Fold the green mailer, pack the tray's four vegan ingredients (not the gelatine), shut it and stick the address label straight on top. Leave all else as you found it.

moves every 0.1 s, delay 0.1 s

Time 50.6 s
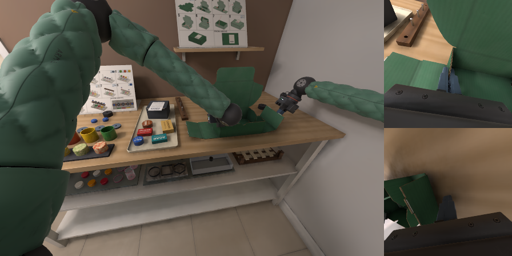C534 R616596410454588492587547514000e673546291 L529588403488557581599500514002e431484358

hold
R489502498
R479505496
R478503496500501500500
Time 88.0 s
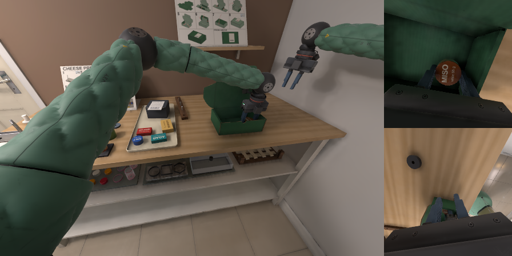C534 R621550415488599499557506418029e662510294 L575594399498599514599500515055e455506368

L499501499
hold
hold
hold
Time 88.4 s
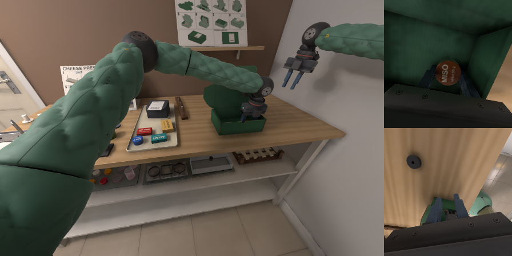C534 R621550415488599499557506418029e662510294 L575596399498599514599500515055e456506368

hold
L498498500
L497498500
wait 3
L499498499500500500508
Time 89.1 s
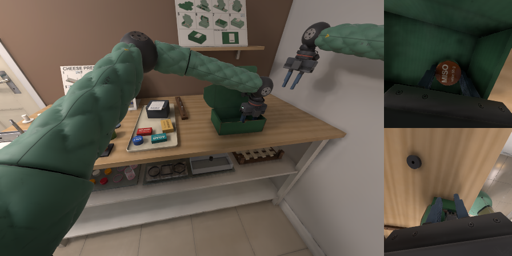C534 R621550415488599499557506418029e662510294 L574596399498599514599500515055e455506368

hold
hold
hold
L498493500
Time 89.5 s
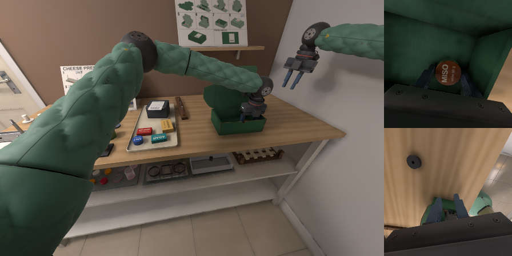C534 R621550415488599499557506418029e662510294 L574596399498599514599500515063e455506368

L498480499
L494467498500499500500
L481461494500496500500e486484495
L465462491500493500500e473480493
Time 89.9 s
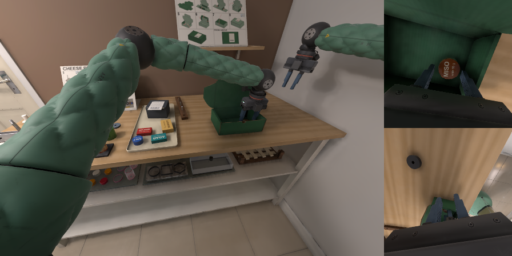C534 R621550415488599499557506418029e662510294 L571585398497599514599500517063e450500366

L452470488500490500500e462482493
L444479486500488500500e455487494
L441486485500487500500e453490493
L441490484500487500500e453492492
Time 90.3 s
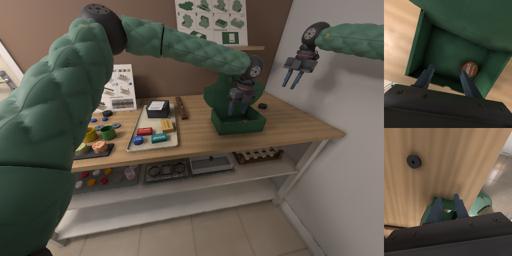C534 R621550415488599499557506418029e662510294 L549575393496599514594499533063e429491361

L441492484499487500500e453495491
L441493485499487501497e454496489
L439496485500487501500e452499487
L440497485500487500496e452501486
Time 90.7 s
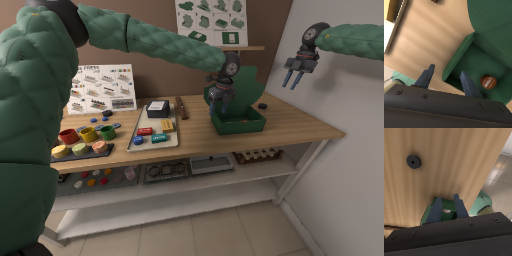C534 R622550415488599499557506418029e662510294 L524572386493599513586500551060e407486355

L440499484500487500500e451503485
L441500484499487501500e453505484
L439501484499487501500e451507481
L439502485500487500500e451510479
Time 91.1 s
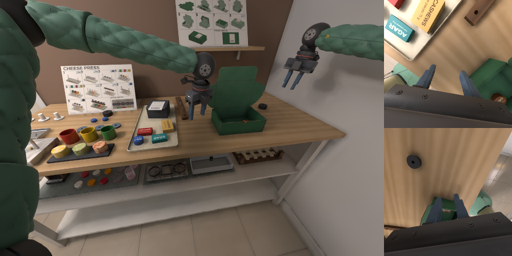C534 R622550415488599499557506418029e663511294 L498573380491599511575500566059e384487345

L439502485500487500500e450512476
L441503485499487501500e453515476
L440503484499487501500e451518473
L442503485500487500500e453520472
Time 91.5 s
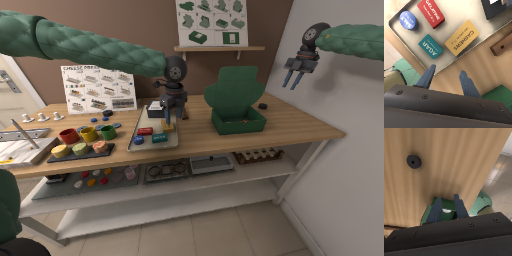C534 R622550416488599499557506418029e663511294 L473574373489599508560500580059e360493332

L441503485500487500500e452524469
L440504484500487501500e451534469
L443505485500488501500e454546472
L452508488500489501500
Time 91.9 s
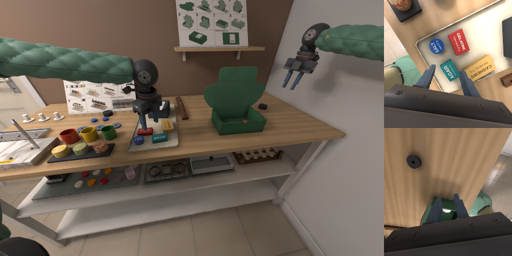C534 R622550416488599499557506418029e663511295 L448577367488599507544499590059e337508317

L467512491500493500500
L482511495500496501500e489521495
L493505498
hold
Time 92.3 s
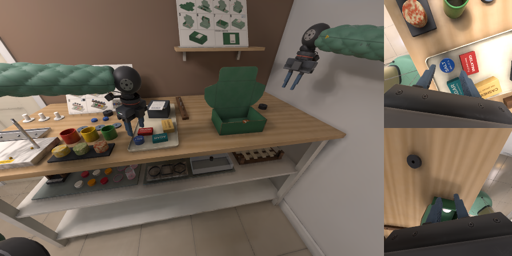C534 R622550416488599499557506418029e664511295 L438581365487599506537500593059e330518311

L501498498500500500500
hold
L501502499
L501512499
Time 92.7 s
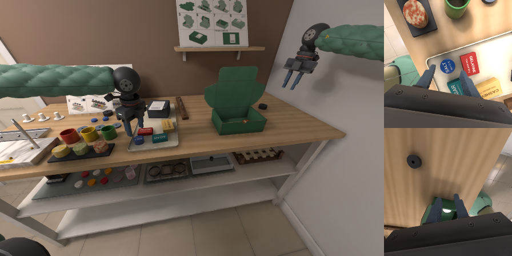C534 R622550416488599499557506418029e663511295 L438582365487599506537500593059e330519311

L502521499
L501526499e503513511
L501524499e502518511
L500519499
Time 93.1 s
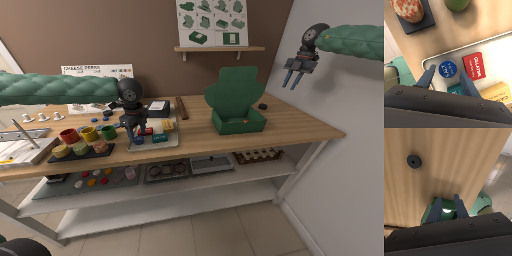C534 R622550416488599499557506418029e663511295 L438592365487599505537500593059e330524313

L500511499
L500504498
hold
hold
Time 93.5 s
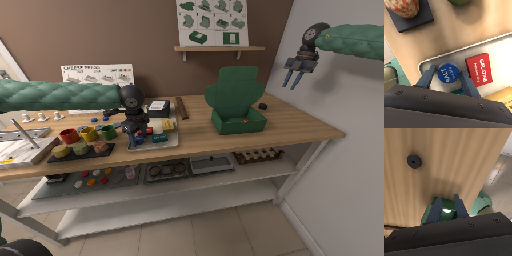C534 R622550416488599499557506418029e663511295 L438595365487599505537500593059e329526314

L501498500500500500497
L501498500500500500496
hold
L500499498500500500497
hold
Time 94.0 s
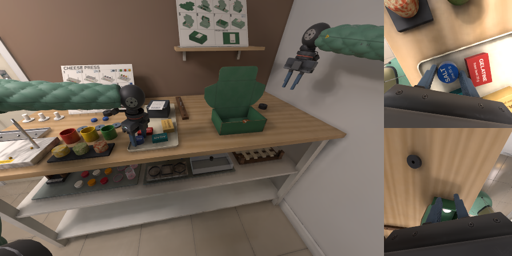C534 R622550416488599499557506418029e663511295 L439595365487599505537500593051e329526314

L500498499500500500497
hold
L500499499500500500497
L500499499
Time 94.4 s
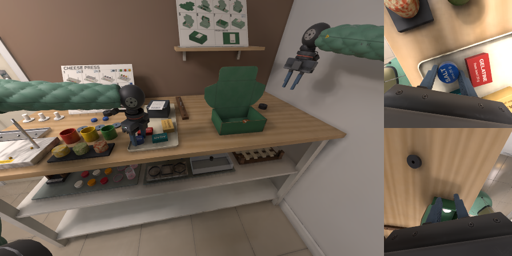C534 R622550416488599499557506418029e663511295 L438595365487599505537500593045e329526314

L500498499500500500497
L501498499
hold
L500494499
L500482499
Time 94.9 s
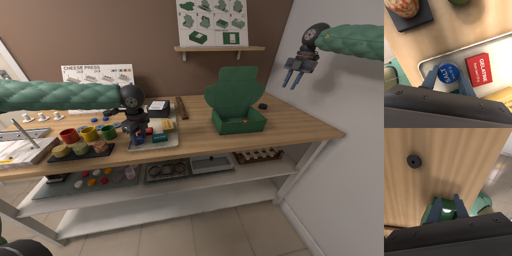C534 R622550416488599499557506418029e663511295 L438595365487599505537500593045e329526314

L500471499
L501464499e505486501
L501468499
L501482499
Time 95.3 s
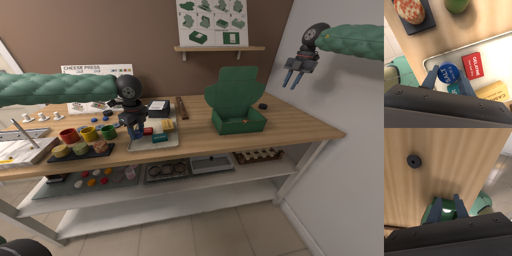C534 R622550416488599499557506418029e663511295 L438583365487599505537500593045e329522312

hold
L500498499
hold
hold
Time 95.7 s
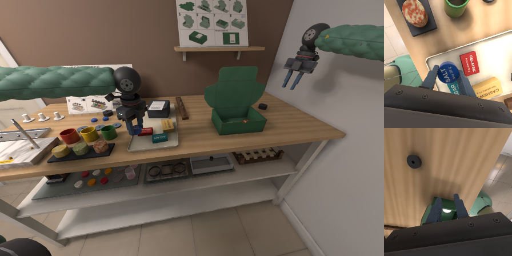C534 R622550416488599499557506418029e663511295 L438581365487599505537500593045e329522312

hold
L502498498
L503499498
hold
hold
